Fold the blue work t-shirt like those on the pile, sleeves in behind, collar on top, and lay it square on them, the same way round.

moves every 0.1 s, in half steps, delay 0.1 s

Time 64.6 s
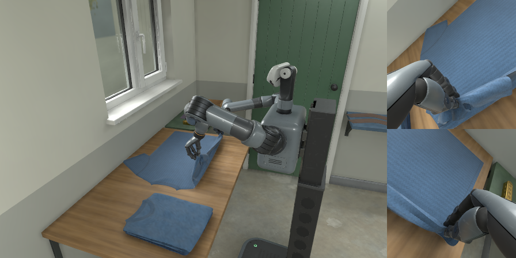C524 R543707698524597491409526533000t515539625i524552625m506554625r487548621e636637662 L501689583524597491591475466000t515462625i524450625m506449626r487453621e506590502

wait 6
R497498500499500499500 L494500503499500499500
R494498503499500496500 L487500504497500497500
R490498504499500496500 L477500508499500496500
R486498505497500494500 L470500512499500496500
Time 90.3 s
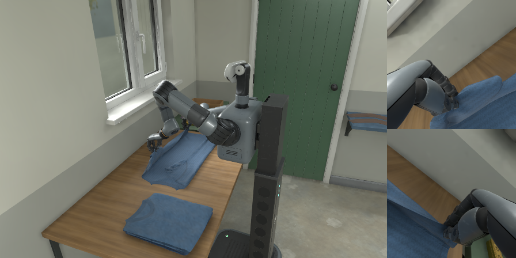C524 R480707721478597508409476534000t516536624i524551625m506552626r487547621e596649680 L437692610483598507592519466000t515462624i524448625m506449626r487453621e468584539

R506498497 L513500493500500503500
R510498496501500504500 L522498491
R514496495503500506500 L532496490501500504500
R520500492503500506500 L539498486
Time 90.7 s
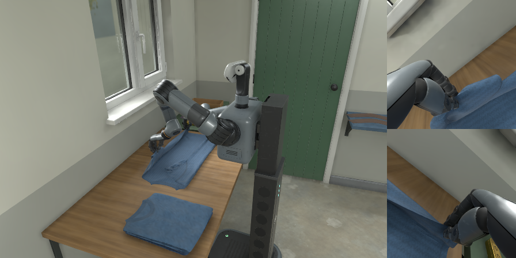C524 R481707721475597509410474534000t516536624i524551625m506552626r487547621e598649680 L440692609481598507592520466000t515462624i524448625m506449626r487453621e469583539

R520500492503500506500 L546502485501500504500
R520502492502500509500 L547506483503500506500
R520502492502500509500 L547508483503500506500e512494519
R520504492501500507500 L546512482501500504500
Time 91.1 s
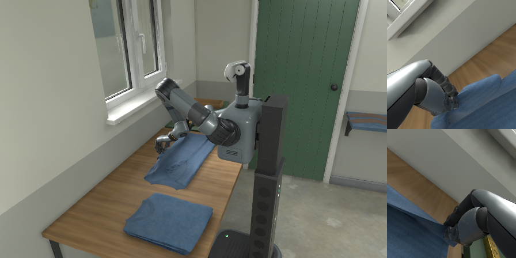C524 R485707719470595511411468533000t516536624i524551625m506552626r487547621e603651677 L450692605477597508591524466000t515462624i524448625m506449626r487453621e471582541

R519506494504500507500 L546514482501500504500
R516508494504500507500 L545520483503500506500
R514508495502500509500 L543524485503500506500
R513508496502500509500 L539528486501500507500
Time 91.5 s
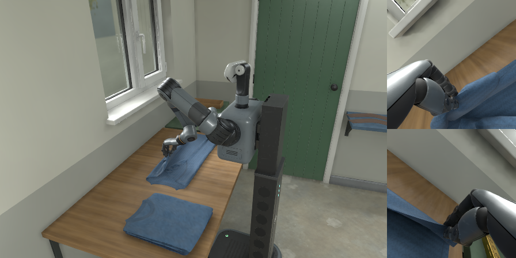C524 R489708718465593513413462532000t516536624i524551625m506552626r487547621e609655674 L459696602473596510590529467000t515462624i524448625m506449626r487453621e472583546

R512512495503500506500 L537532487501500507500
R509512498503500506500 L533536489503500506500
R509512498502500509500 L527540488503500506500
R506510497502500509500 L517540492503500506500
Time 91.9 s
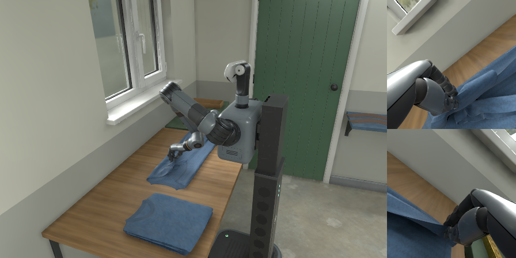C524 R491711717460590515415457532000t516536624i524551625m506552626r487547621e612660670 L467703599469594511588533467000t515462624i524448625m506449626r487453621e473589554

R503510497503500506500 L510534496503500506500
R500508500 L504526499
R500504500501500501500 L501518499500500503500
hold
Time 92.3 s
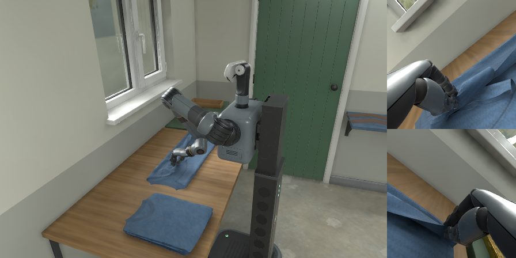C524 R492712717457589516417454531000t516536624i524551625m506552626r487547621e613664666 L469710598465593513587537468000t515462624i524448625m506449626r487453621e473598560

hold
R500500500
hold
hold
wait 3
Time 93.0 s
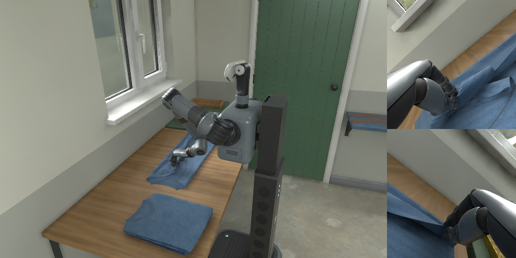C524 R492713717456588517417453531000t516536624i524551625m506552626r487547621e613665666 L469711598465593513587537468000t515462624i524448625m506449626r487453621e474599561

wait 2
R500500500499500499500t504529487i499483493m500491495r500504500 L500500500500500497500t505471487i499517492m500508495r500496501
R500500500497500494500t502509496i500502499m500507499r499516501 L500500500497500494500t503492496i500497500m500492499r499486502
R499498499496500487500t500486500i502521500m500519499r498524501 L497500500496500490500t501516500i502480501m500479500r498476501
R499500499494500481500t500478500i502525500m500523500r498525500 L496500501495500486500t501524500i502478500m500475499r498476499
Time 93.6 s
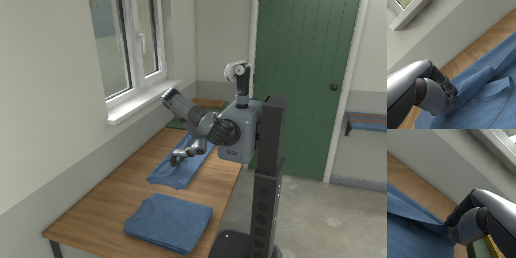C524 R492713717459590515416456531000t516538623i524553625m506555625r487556622e612663667 L469711598468594511588534467000t516460623i524445626m506445625r487445622e473598560

R499500499491500478500t500475500i502524499m500516499 L496500501494500481500t501527500i502480499m500480499r499485499
R499500499490498474500t500487500i501512499m500510499r499509499 L496498501492500477500t500514499i501488498m500490499r499491499
R499500501490500471500 L496498501491500476500t500504500i501495499m500497500
R500500503490500471500t500501500 L494500500491500476500
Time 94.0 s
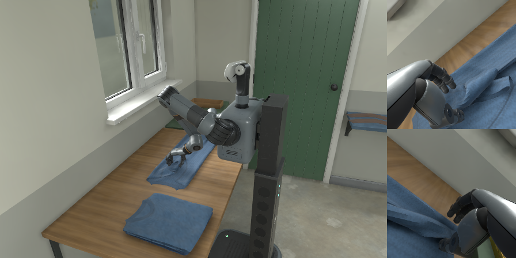C524 R492713717476597509409474533045t516515624i526578624m506576624r485577621e608651675 L469711598482598506592519466046t517485623i526423625m506422624r485424621e470594554

R500500500490500474500 L494500500492500477500
R499500501491500473500i500499500 L496500501492500477500t500499500
R499500501490500471500 L496500501490500477500
R499500501490500471500 L496500501491500478500
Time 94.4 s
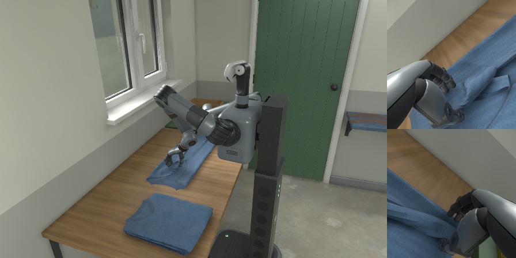C524 R493714717496600502406496535045t517516623i526578624m506578624r485578621e600641681 L468711598500600500594500465046t517484624i526422624m506422624r485423621e468591547

R499500499491500476500 L496500501492500480500
R499500499494500481500 L496500501495500483500
R500500500495500486500 L497500500496500487500
R499500499498500491500 L500500500498500491500
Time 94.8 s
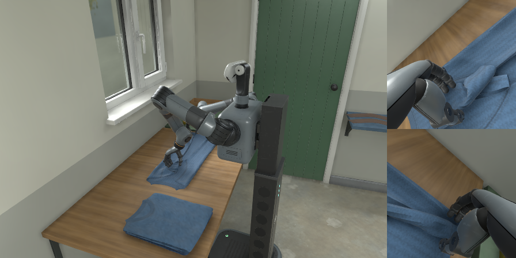C524 R493714717513599495407514535045t517516623i526577624m506578624r485578621e593641683 L468711599514599495593485466045t517484624i526422624m506422624r485423621e465591541

R500500500499500496500
hold
hold
hold
hold
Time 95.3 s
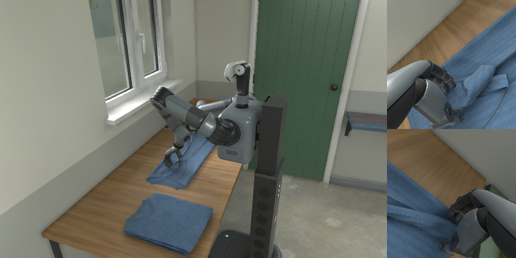C524 R493714716516598494408517534045t517516623i526577624m506578624r485578621e591642683 L468711599516598494592483466045t517484624i526422624m506422624r485423621e464591540

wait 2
R501500499 L503500497
R506500497 L507500496499500499500
R512500495499500499500 L512500495
R516500494499500496500 L519500494500500497500
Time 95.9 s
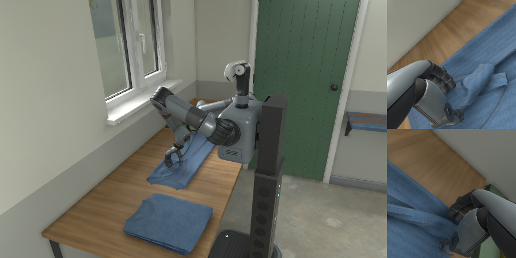C524 R494714716516598494408518534045t517516623i526577624m506578624r485578621e591642683 L469711598517598493592482466045t517484624i526422624m506422624r485423621e465591540

R519500494499500496500 L523500492499500496500
R523500492499500496500 L526500490499500496500e504494504
R524498491499500496500 L527500488499500496500
R524498491499500496500 L529500490499500496500
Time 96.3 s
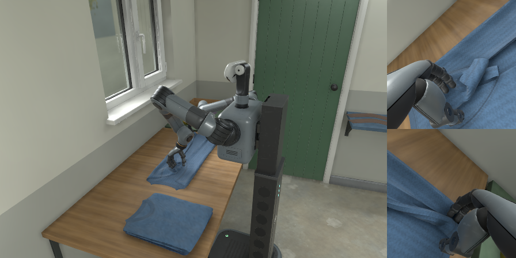C524 R498714714520598493408521534045t517516623i526577624m506578624r485578621e594639683 L474711596519598493592479466045t517484624i526422624m506422624r485423621e465590540

R522500491499500496500 L529500490497500494500
R522500491497500494500 L526502490
R520500492 L522502491499500496500
R516500494499500499500e506480500 L519500494
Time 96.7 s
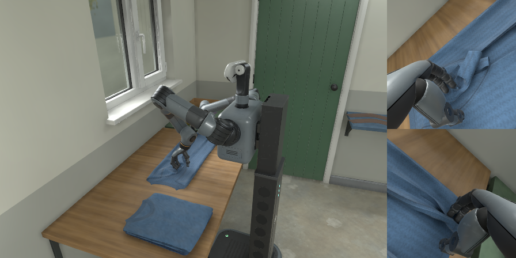C524 R503714713523597492409524534045t517516623i526577624m506578624r485578621e597635683 L480711594523597491591476466045t517484624i526422624m506422624r485423621e465590541

R513500496499500499500 L514500495499500499500
R507498496499500499500 L510500496499500499500
R504500499
L501500499
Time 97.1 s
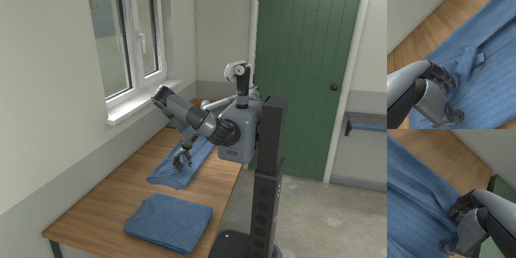C524 R506714712524597491409526534045t517516623i526577624m506578624r485578621e598632683 L483711593524597491591474467045t517484624i526422624m506422624r485423621e466590541

hold
hold
R503500497 L504500499
R507500496 L509500498
R513498496 L514502495
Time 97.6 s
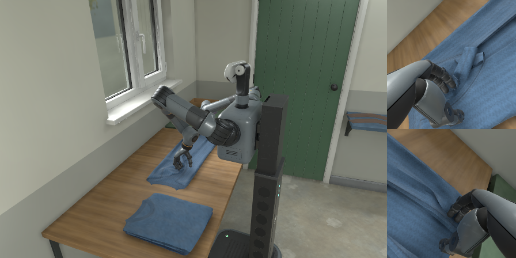C524 R506714711524597491409526534045t517516623i526577624m506578624r485578621e598632683 L484711593524597491591474467045t517484624i526422624m506422624r485423621e466590541

R517498495 L520502492
R522498491 L529504490
R526496490 L533504489
R524490491 L533502486
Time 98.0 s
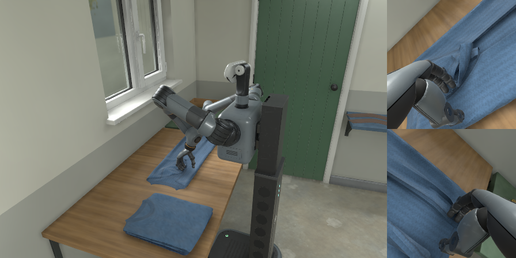C524 R510714710524597491409526534045t517516623i526577624m506578624r485578621e600628682 L489712591524597491591474467045t517484624i526422624m506422624r485423621e466590543

R520484492501500501500 L533500486
R516478494501500504500 L534500487e509496519
R514474495501500504500 L536500489
R514474495501500504500 L533500489
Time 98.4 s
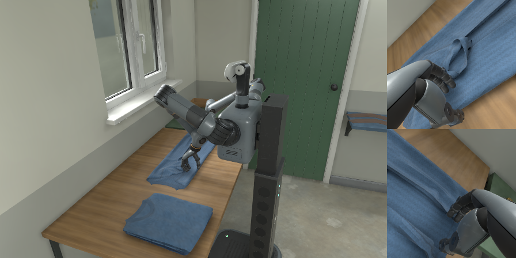C524 R515710709522597492409523534045t517516623i526577624m506578624r485578621e603618680 L496712588524597491591474467045t517484624i526422624m506422624r485423621e468590546

R513474493501500504500 L530498488
R513472493501500504500 L526488490
R513474493501500504500 L520476492
R514476492501500504500 L513468493
